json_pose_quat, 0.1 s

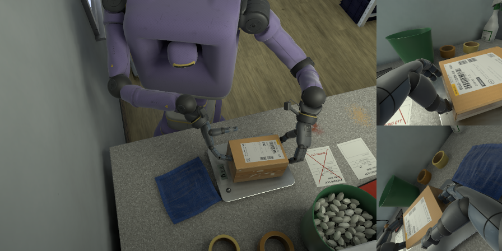R 481 232 131, -5 98 -21, 81 -8 -58, 83, tips 17 -11 104, 26 91 106, 7 91 106. L 461 420 96, 22 -47 -86, -91 -42 0, 61, tips 15 -5 106, 26 -81 106, 7 -81 106. Camera 951 200 1001, -51 -12 -85, -18 98 -4
{"right": {"position": [0.481, 0.232, 0.131], "rotation": [0.568, -0.685, -0.369, -0.269], "gripper": 0.083, "thumb": [0.017, -0.011, 0.104], "index": [0.026, 0.091, 0.106], "middle": [0.007, 0.091, 0.106]}, "left": {"position": [0.461, 0.420, 0.096], "rotation": [0.145, 0.813, -0.517, 0.226], "gripper": 0.061, "thumb": [0.015, -0.005, 0.106], "index": [0.026, -0.081, 0.106], "middle": [0.007, -0.081, 0.106]}}

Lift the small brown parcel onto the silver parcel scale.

{"right": {"position": [0.478, 0.239, 0.121], "rotation": [0.577, -0.675, -0.375, -0.266], "gripper": 0.082, "index": [0.026, 0.088, 0.108], "middle": [0.007, 0.088, 0.108]}, "left": {"position": [0.460, 0.419, 0.084], "rotation": [0.148, 0.808, -0.523, 0.226], "gripper": 0.063, "thumb": [0.017, -0.002, 0.106], "index": [0.026, -0.080, 0.106], "middle": [0.007, -0.080, 0.107]}}
